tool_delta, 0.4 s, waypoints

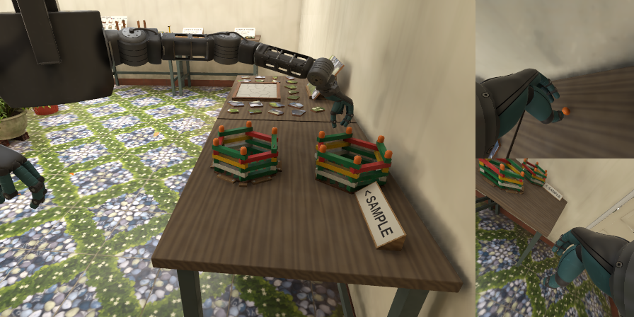R -418 327 449, 0 100 0, 100 0 -10, 61, tips 15 9 125, 23 84 125, 7 84 125, -10 40 66. L 378 415 1029, 0 100 -1, -92 0 -40, 29, tips 15 -24 125, 24 -69 125, 6 -68 125, -10 -40 66. Base. Camera 1280, 0 48 88, 100 1 0

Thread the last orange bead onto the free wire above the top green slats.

Rt500500500i500500500m500500500r500500500 L502499548500499500499t500499500i500500500m500500500r500500499 B500500500
